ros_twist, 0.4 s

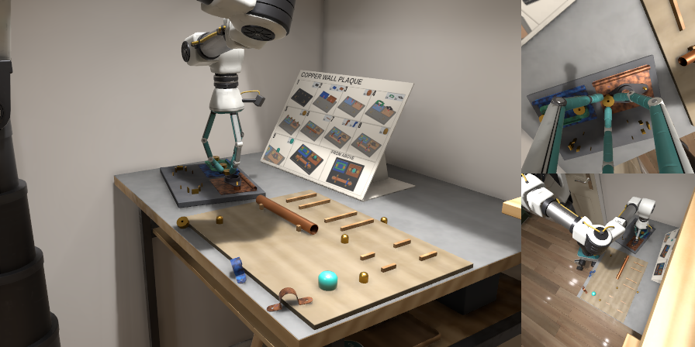R 550 -37 51, 0 0 -100, -97 -25 0, 23, tips 0 -17 200, 16 9 199, -16 9 200. Base. Camera -274 -927 406, 69 66 -29, 69 -73 -1

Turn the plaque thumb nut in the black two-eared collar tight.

twist: {linear: {x: 0.000, y: 0.000, z: -0.008}, angular: {x: 0.00, y: 0.00, z: -0.43}}
gripper: {position: 0.006}
thumb: {thumb_x: 0.000, thumb_y: 0.013, thumb_z: -0.004}
index: {index_x: -0.015, index_y: -0.011, index_z: -0.006}
middle: {middle_x: 0.020, middle_y: -0.009, middle_z: -0.008}
cmd_vel: {linear: {x: 0.000, y: 0.000}, angular: {z: 0.000}}
